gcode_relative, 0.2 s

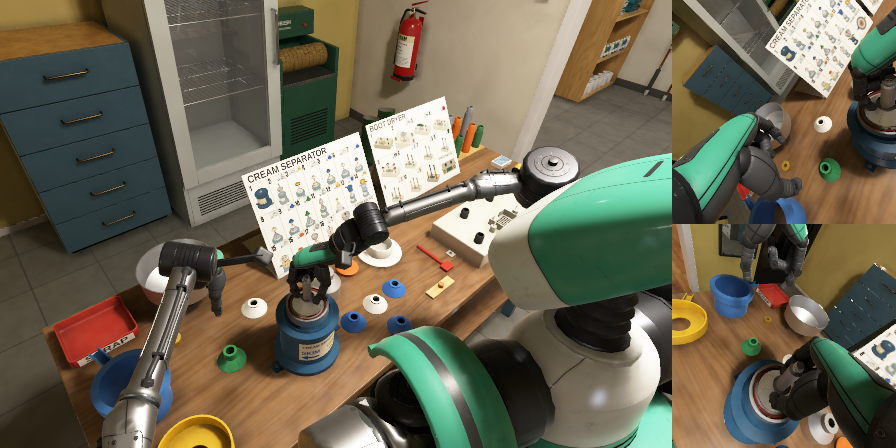R 450 221 923, -15 12 -98, 64 76 0, 16, tips 16 24 124, 15 67 126, 6 44 68, -10 41 60, -22 41 54. L 459 393 980, 0 0 -100, -99 14 0, 36, tips 15 -11 125, 15 -82 125, 6 -43 74, -10 -40 66, -22 -39 60. Camera -80 401 1586, 70 -31 -64, -36 -93 6

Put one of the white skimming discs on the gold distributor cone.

T1 G91 G1 X-0.9 Y-0.2 Z14.9 A0.0 B0.0 C0.0 S20.1
T1 M100 (thumb) 0.4 -1.4 0.1
T1 M100 (index) -0.1 1.5 0.2
T2 G91 G1 X0.0 Y0.0 Z0.0 A0.0 B0.0 C0.0 S36.8
